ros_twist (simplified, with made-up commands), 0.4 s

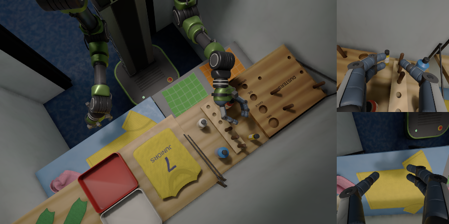R 320 -420 202, 0 0 -100, 0 100 0, 60, tips 0 -39 145, 12 38 146, -12 38 146. L 701 85 481, 93 9 -37, 10 -100 1, 30, tips 0 24 146, 12 -23 147, -12 -23 147. Base. Camera 664 -231 1376, -16 10 -98, 57 82 0

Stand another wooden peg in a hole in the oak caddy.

right_twist: {linear: {x: 0.000, y: 0.000, z: 0.000}, angular: {x: 0.00, y: 0.00, z: 0.00}}
right_gripper: {position: 0.060}
right_thumb: {thumb_x: 0.000, thumb_y: 0.000, thumb_z: 0.000}
right_index: {index_x: 0.000, index_y: 0.000, index_z: 0.000}
right_middle: {middle_x: 0.000, middle_y: 0.000, middle_z: 0.000}
left_twist: {linear: {x: 0.019, y: -0.054, z: -0.104}, angular: {x: 0.03, y: -0.18, z: -0.10}}
left_gripper: {position: 0.030}
left_thumb: {thumb_x: 0.000, thumb_y: 0.000, thumb_z: 0.000}
left_index: {index_x: 0.000, index_y: 0.000, index_z: 0.000}
left_middle: {middle_x: 0.000, middle_y: 0.000, middle_z: 0.000}
cmd_vel: {linear: {x: 0.000, y: 0.000}, angular: {z: 0.000}}
